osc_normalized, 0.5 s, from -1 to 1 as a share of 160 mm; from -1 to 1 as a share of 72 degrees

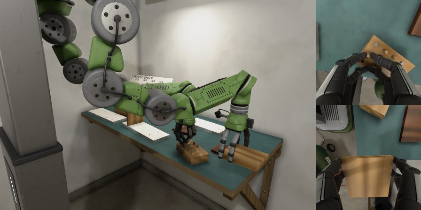R 459 -382 131, 0 0 -100, 100 2 0, 113, tips 19 -68 148, 18 62 148, -18 62 148, -18 -67 147. L 507 -109 57, 0 0 -100, 17 -98 0, 3, tips 18 9 146, 18 -10 146, -18 -6 146, -18 6 146. Base. Camera -219 -672 503, 67 69 -28, 72 -69 0

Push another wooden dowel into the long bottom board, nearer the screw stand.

[0.000, 0.000, 0.000, 0.000, 0.000, 0.000, -0.56, 0.000, 0.000, 0.000, 0.000, 0.000, 0.000, 0.000, 0.000, 0.000, 0.000, 0.000, 0.000, 0.001, 0.003, 0.106, 0.000, 0.000, 0.000, 1.00, 0.000, 0.000, 0.000, 0.000, 0.000, 0.000, 0.000, 0.000, 0.000, 0.000, 0.000, 0.000, 0.000, 0.000, 0.000]
